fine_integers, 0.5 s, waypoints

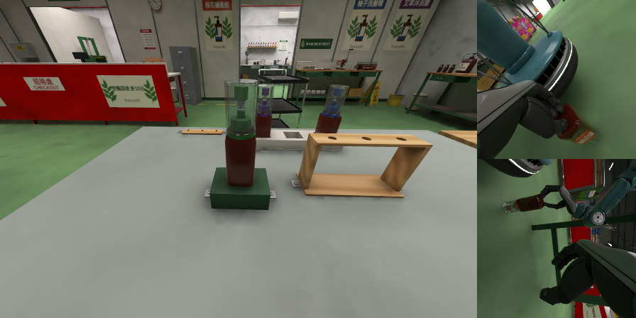R 486 75 291, 50 39 -77, -50 86 11, 52, tips 15 13 125, 24 80 126, 6 80 126. L 235 231 209, 0 1 -100, 78 62 1, 14, tips 16 -33 123, 23 -62 125, 6 -62 125. Base. Head 15 32. Camera 316 24 1067, 82 22 -53, 26 -97 0
48565,7469,29145,-6000,24119,3666,5200,1536,1329,12462,2432,8046,12587,597,8013,12565,23472,23069,20878,-13681,-28233,-149,1363,1556,-3346,12320,2346,-6214,12481,619,-6203,12469,0,0,0,2635,5592

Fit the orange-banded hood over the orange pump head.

48610,7462,29285,-6002,24094,3659,5226,1523,1346,12463,2429,8059,12586,592,7976,12559,23512,23036,20653,-13661,-28251,-77,1655,1519,-3029,12417,2444,-6550,12605,619,-6312,12521,12,-6,-3,2635,5612
